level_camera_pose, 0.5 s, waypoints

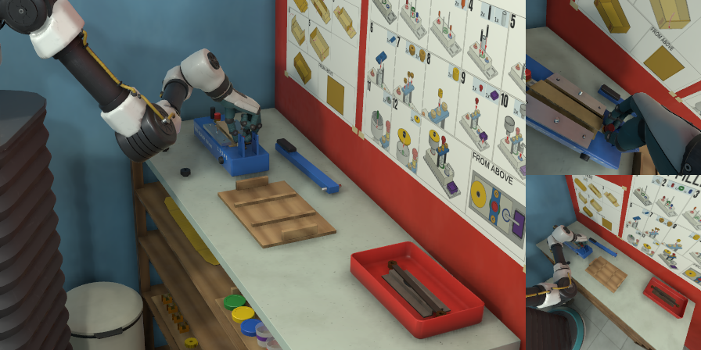R -51 777 1913, 0 100 2, 92 -1 39, 9, tips 14 33 125, 24 56 126, 6 57 125, -10 43 56, -22 41 51. Base. Camera 859, 0 42 91, 100 0 0
R487694728500600502592499539009t500500500i500500500m500500500r500500500l500500500 B500500500

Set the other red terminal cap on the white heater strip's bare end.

R487694728500600502592499539035t500489499i499517498m500515499r500500504l501497503
